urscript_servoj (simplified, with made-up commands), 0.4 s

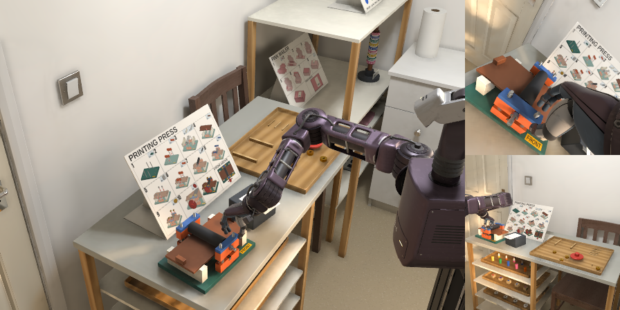R joints 91 43 -111 107 47 -77 111, 537 -176 111, 3 5 -100, 83 -56 -1, 31, tips 13 17 104, 20 61 105, 6 61 105, -8 35 53, -18 34 48. Torso joints 636. Base. Camera 475 992 1153, 5 -83 -55, -100 -6 0
servoj([1.5872, 0.7430, -1.9403, 1.8693, 0.8151, -1.3435, 1.9426])
rq_move(158)
set_thumb([0.013, 0.017, 0.104])
set_index([0.020, 0.061, 0.105])
set_middle([0.006, 0.061, 0.105])
set_ring([-0.008, 0.035, 0.053])
set_little([-0.018, 0.034, 0.048])
set_torso([0.636])
set_base([0.000, 0.000, 0.0000])

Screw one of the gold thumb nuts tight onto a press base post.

servoj([1.6361, 1.0152, -1.9423, 2.0062, 0.7976, -1.2919, 1.7992])
rq_move(131)
set_thumb([0.013, 0.013, 0.104])
set_index([0.020, 0.065, 0.105])
set_middle([0.006, 0.066, 0.105])
set_ring([-0.008, 0.034, 0.055])
set_little([-0.018, 0.033, 0.050])
